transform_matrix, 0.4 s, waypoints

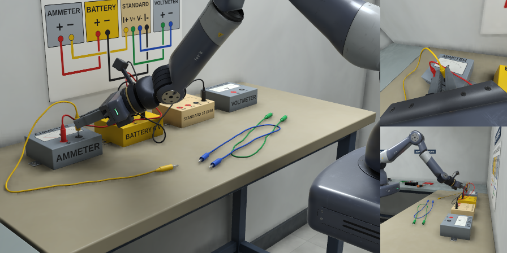R 733 180 88, 73 54 -42, 59 -81 0, 10. Camera -202 862 472, 63 -71 -33, -75 -66 1
matrix: 0.337 0.589 0.735 0.733 0.245 -0.808 0.535 0.180 0.909 0.000 -0.416 0.088; gripper: 0.010

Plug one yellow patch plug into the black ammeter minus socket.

matrix: 0.337 0.588 0.735 0.733 0.244 -0.809 0.535 0.180 0.909 -0.001 -0.417 0.085; gripper: 0.000
